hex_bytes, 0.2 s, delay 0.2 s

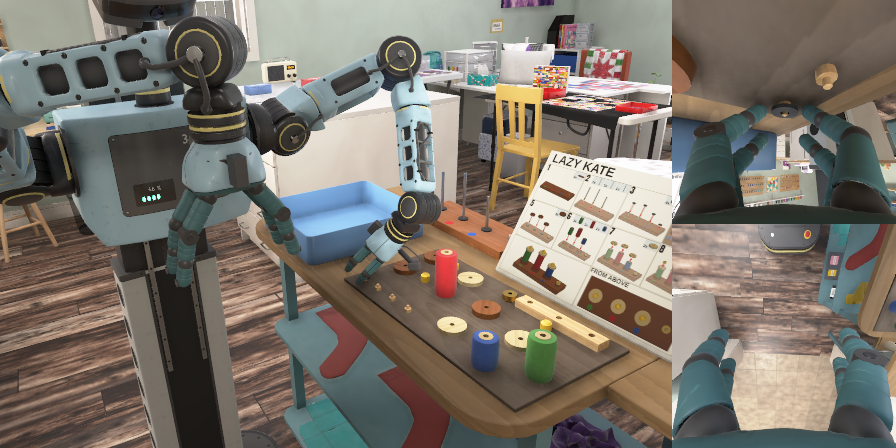R -128 254 557, 0 100 0, 85 0 53, 112, tips 19 -66 131, 19 66 131, -19 66 131, -19 -66 131. L 30 554 1097, -55 77 33, -51 0 -86, 36, tips 18 26 131, 19 -26 131, -19 -26 131, -19 25 131. Base. Camera 1408, -2 37 93, 100 5 0

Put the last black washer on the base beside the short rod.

800800800800800800000800800800800800800800800800800800800800800800800800800E117FF7CD7E98008627E18008667E08007A17E0800800800
